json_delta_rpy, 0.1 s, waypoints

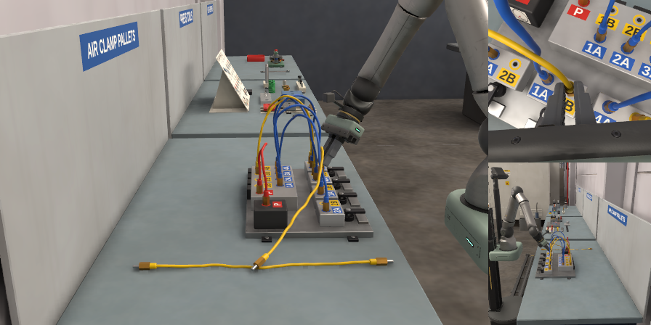R 425 -185 125, 51 29 -81, 49 -87 0, 10. Base. Camera 587 1189 552, 3 -95 -30, -100 -3 -2

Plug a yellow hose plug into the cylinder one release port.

{"arm": {"position": {"x": 5.3, "y": 2.3, "z": -15.3}, "rotation": {"roll": 1.0, "pitch": -1.8, "yaw": 0.5}, "grip": 0.00}, "base": {"forward": 0.0, "left": -0.3, "turn_left": 0.0}}
